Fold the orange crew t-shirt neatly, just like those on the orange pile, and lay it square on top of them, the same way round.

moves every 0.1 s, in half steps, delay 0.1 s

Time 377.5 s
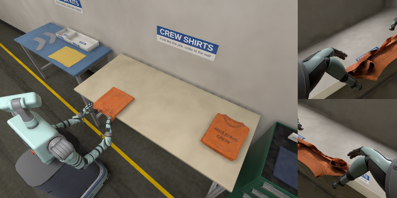C550 R403830463519510598502401510081t512490603i517589604m503589605e365818359 L354831498587510549491599495081t512510603i518411604m504411605e269818429

R506496515 L513498510
R506496515 L513498510
R506496515 L514496512
R506498515 L512496512
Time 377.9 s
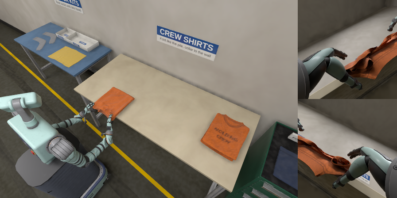C550 R405830466519510598502401510081t512490603i517589604m503589605e367818363 L357831501587510549491599494081t512510603i518411604m504411605e272818432

R506496515 L513496510
R506496515 L513496510
R506494513 L511494510
R504494511 L509494507
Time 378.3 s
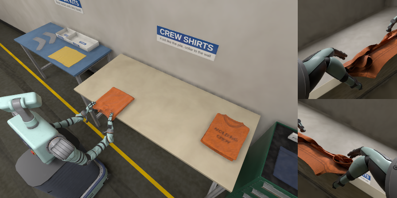C550 R407829470519510598502401510081t512490603i517589604m503589605e369817367 L360831504587510549491599495081t512510603i518411604m504411605e275817436

R503492509 L507492505
R501490504 L504490503
R500488500 L500486500
R499486496 L497482495
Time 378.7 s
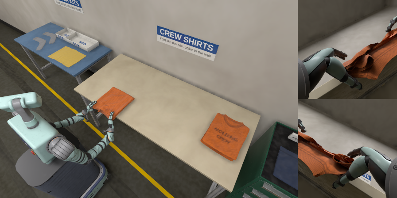C550 R407828472519510598502401510081t512490603i517589604m503589605e370817369 L362830505587511549491599494081t512510603i518411604m504411605e276817437

R497484493 L495478493
R495482491 L493476493
R495482491 L493476495
R495482491 L493478495
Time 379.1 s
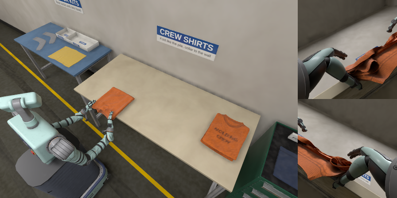C550 R407825471519511598502401511081t512490603i517589604m503589605e369818366 L361825504587511549491599494081t512510603i518411604m504411605e274818435

R496480489 L491480493
R496480487 L491480491
R496482487 L491480491
R496482489 L491482491
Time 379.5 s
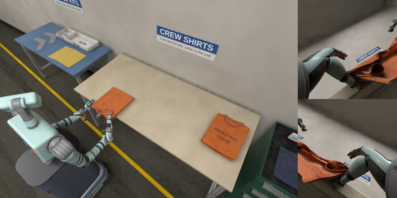C550 R406822469519511598502401511081t512490603i517589604m503589605e367818363 L359822503587511549491599494081t512510603i518411604m504411605e271818432

R495484491e506502485 L493484493e486500502
R497486493e510500487 L495488495
R498488498 L498490498
R500490502 L502488500
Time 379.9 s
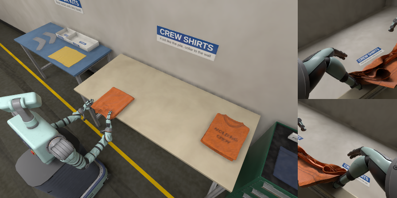C550 R405819467519511598502401510081t512490603i517589604m503589605e368818360 L358819502587511549491599494081t512510603i518411604m504411605e268818431

R501490504 L504490503
R501492504 L504494503
R503494505 L503496505
R503496507 L505496505
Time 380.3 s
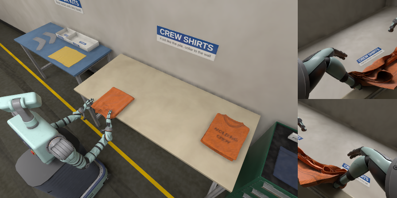C550 R406818468519511598502401510081t512490603i517589604m503589605e368818360 L359818503587511549491599494081t512510603i518411604m504411605e268818432

R503498507 L505496505
R503498507 L507496505
R503496509 L507496505
R503496509 L507498505
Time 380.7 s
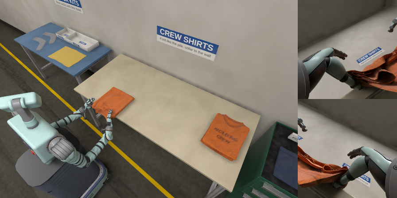C550 R407818470519511598502401510081t512490603i517589604m503589605e369818362 L360817504587511549491599494081t512510603i518411604m504411605e270818433

hold
R500498500
hold
hold
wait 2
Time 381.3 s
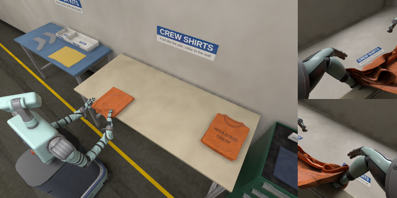C550 R407818471519511598502401510081t512490603i517589604m503589605e370818363 L361818505587511549491599494081t512511603i518411604m504411605e271818434

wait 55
R498500498t500509501i500490501m500495500 L500500498t500490501i500505501m500505500
R498504498 L500502498
R498504500t500508501m500495500 L498504498i500505501
R500502500t500505500i500493500m500495500 L498504498t500493500i500506500m500505500
R500502498t500505500i500493500m500495500 L498502498t500493500m500505500
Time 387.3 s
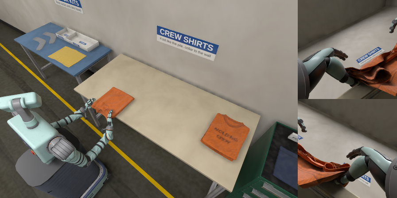C550 R407819471519511598502401510071t513498604i517579605m503585605e370818364 L361819505587511549491599494073t512501604i518416605m504415605e271818434

R499502496t500505500i500493500m500495500 L498502498t500493501i500504500m500505500
R498502498t500505500i500494500m500495500 L498502498t500493500i500505500m500505500
R498504498t500505500i500494500m500495500 L498502498t500493500i500505500m500505500
R498504498t500505500i500494500m500495500 L498504498i500505500m500505500
